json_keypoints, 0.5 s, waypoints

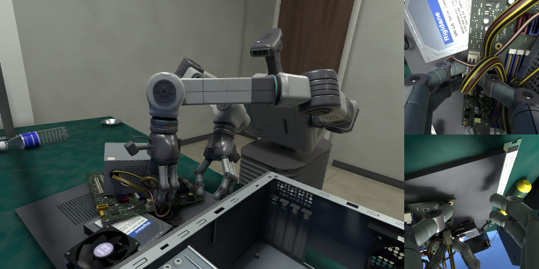R 754 182 43, 55 30 -78, -12 95 28, 45, tips 0 -32 145, 12 30 147, -12 30 146. L 873 138 57, 14 9 -99, -12 -99 -11, 8, tips 0 11 143, 12 -14 146, -12 -14 146. Camera 1114 528 355, -65 -70 -31, -74 67 5
{"right": {"points": [688.2, 145.8, 136.0, 758.1, 151.4, 33.3, 750.1, 213.1, 51.8], "thumb": [0.0, -31.7, 145.1], "index": [11.5, 30.3, 146.7], "middle": [-11.5, 30.3, 146.4]}, "left": {"points": [855.9, 127.5, 174.8, 871.4, 124.5, 55.1, 874.6, 151.9, 58.0], "thumb": [0.0, 10.7, 143.0], "index": [11.5, -13.9, 146.5], "middle": [-11.5, -14.5, 146.3]}}

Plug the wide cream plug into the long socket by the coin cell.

{"right": {"points": [689.5, 145.2, 131.4, 759.2, 150.3, 28.2, 750.8, 214.1, 47.6], "thumb": [0.0, -33.8, 145.7], "index": [11.5, 30.0, 146.6], "middle": [-11.5, 30.0, 146.3]}, "left": {"points": [860.0, 129.2, 175.5, 870.6, 117.8, 54.8, 875.4, 157.9, 58.2], "thumb": [0.0, 21.4, 146.9], "index": [11.5, -14.1, 146.7], "middle": [-11.5, -14.9, 146.4]}}
